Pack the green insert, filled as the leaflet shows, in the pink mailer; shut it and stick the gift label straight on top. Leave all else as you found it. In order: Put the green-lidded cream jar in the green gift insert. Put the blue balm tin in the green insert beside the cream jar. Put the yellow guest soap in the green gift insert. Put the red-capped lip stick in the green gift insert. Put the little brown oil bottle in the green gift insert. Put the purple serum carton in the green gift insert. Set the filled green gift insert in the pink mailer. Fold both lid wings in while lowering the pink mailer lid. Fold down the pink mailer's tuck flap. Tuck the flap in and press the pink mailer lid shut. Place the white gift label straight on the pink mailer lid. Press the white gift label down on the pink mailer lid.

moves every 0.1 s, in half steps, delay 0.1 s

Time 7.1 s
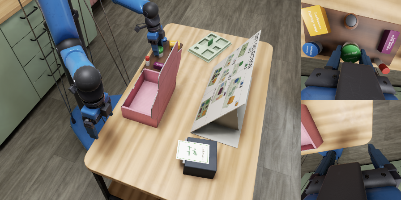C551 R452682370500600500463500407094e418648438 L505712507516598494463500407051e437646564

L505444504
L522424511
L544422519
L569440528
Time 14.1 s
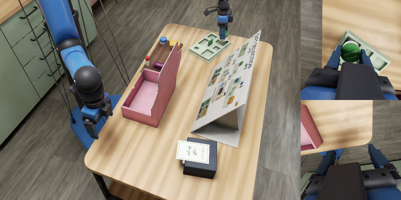C551 R452682370500600500463500407094e418648438 L594706530518598493463501407051e505632543

L500510500498500491500
L500510500498500491500
L500508500498500491500
L500510500500500492500
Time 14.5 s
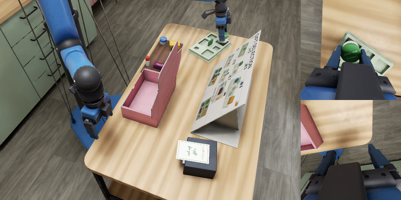C551 R452682370500600500463500407094e418648438 L594708530525597493463502407051e502634543

L500510500
L498508499
L496504501
L491502502
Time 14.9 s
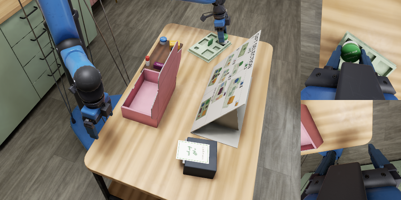C551 R452682370500600500463500407094e418648438 L594711530528596493463504407051e500636543

L495502503502500509500
L502502501503500520500
L504502499502500521500
L502506499
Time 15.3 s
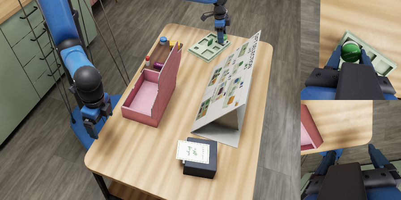C551 R451682370500600500463500407094e418648438 L593712530521598494463502407051e504633543

L500508500
L498508499
hold
hold
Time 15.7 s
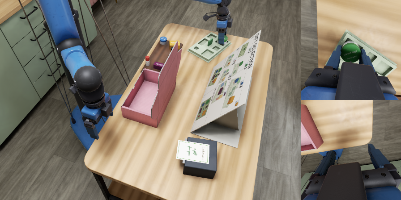C551 R452682370500600500463500407094e418648438 L594714530516599494463501407051e509630542

hold
hold
L502500501500500500510
hold
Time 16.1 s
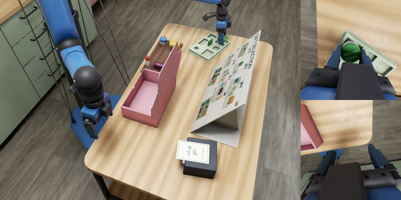C551 R452682370500600500463500407094e418648438 L593714530516598494463501407051e509630542

hold
hold
L498496501
L496470501
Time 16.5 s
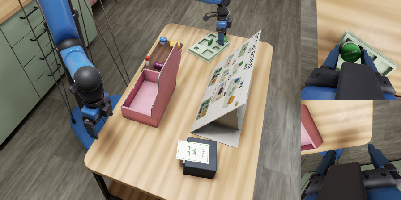C551 R452682370500600500463500407094e418648438 L594714530517598494463501407061e509629542

L492444500
L469434499501500502500
L439438501503500505500
L416460503503500505500
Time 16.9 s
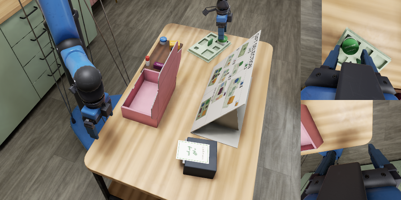C551 R452682370500600500463500407094e418648438 L590704530516599494463501407061e502634543

L401484503500500506500
L397498503502500507500
L397500503502500507500
L395502503502500507500
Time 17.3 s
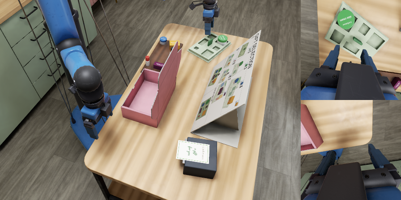C551 R451682370500600500463500407094e418648438 L570698531512599496463501407061e484643544

L396502501502500509500
L396502501502500509500
L395502503502500507500
L394502505502500507500
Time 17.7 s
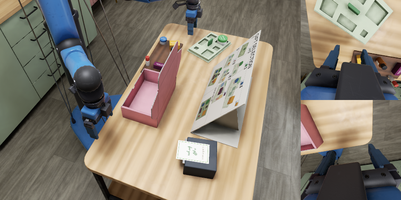C551 R452682370500600500463500407094e418648438 L548698531507600497463500407061e465648547

L397500503502500507500
L399502502502500507500
L403504503502500507500
L422512502502500507500
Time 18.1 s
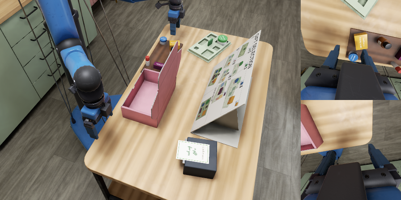C551 R451682370500600500463500407094e418648438 L525698532503600499463500407061e446649551

L446520501
L473514500
L491504502
L500500500
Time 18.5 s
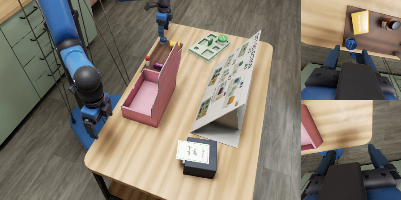C551 R451682370500600500463500407094e418648438 L512701532501600500463500407061e435647554

hold
hold
hold
L500518500500500500495
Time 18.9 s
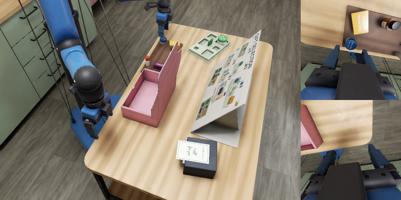C551 R452682370500600500463500407094e418648438 L512701532500600500463500407061e435647554

L499536502
L499542502
L500540500
L500536500
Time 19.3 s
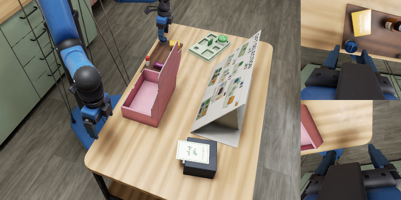C551 R452682370500600500463500407094e418648438 L512708532500600500463500407056e435647554

L500532500
L500518500
hold
hold
